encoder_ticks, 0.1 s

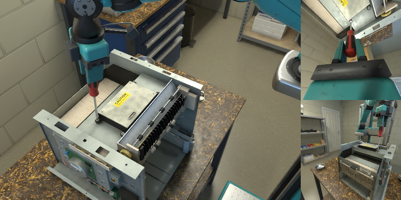R joints -44 49 53 0 74 158, 673 323 495, 6 6 -100, -91 41 -3, 27. Torso joints 904. Camera 278 664 941, 38 -57 -73, -83 -55 0
1552,2600,2650,2043,2889,3846,27,904

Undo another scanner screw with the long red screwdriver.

1549,2600,2654,2049,2884,3575,17,903
